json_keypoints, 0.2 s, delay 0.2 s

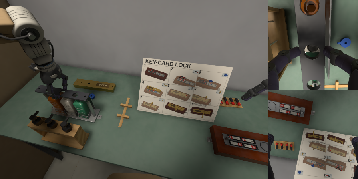R 310 -357 374, 0 0 -100, 0 100 0, 126, tips 0 -74 146, 0 74 147. L 450 361 189, 1 9 -100, 99 -17 0, 34, tips 0 24 145, 0 -27 146. Base. Head 3 49. Camera 95 4 632, 66 3 -75, 5 -100 0
{"right": {"points": [310.0, -356.8, 494.2, 309.7, -429.8, 374.2, 309.9, -283.7, 374.3], "thumb": [0.0, -74.4, 146.1], "index": [0.0, 73.6, 146.7]}, "left": {"points": [447.7, 349.3, 308.6, 476.3, 356.0, 189.1, 422.7, 365.1, 189.2], "thumb": [0.0, 23.9, 144.8], "index": [0.0, -27.1, 146.1]}, "base": [0.0, 0.0, 0.000], "head": [0.050, 0.852]}

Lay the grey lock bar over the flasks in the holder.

{"right": {"points": [310.1, -356.7, 494.3, 309.7, -429.6, 374.2, 309.9, -283.5, 374.3]}, "left": {"points": [449.7, 347.2, 301.7, 469.9, 355.2, 182.0, 430.9, 361.8, 182.4], "thumb": [0.0, -13.6, 123.4], "index": [0.0, 28.2, 109.1]}, "base": [0.1, 0.0, 0.000]}
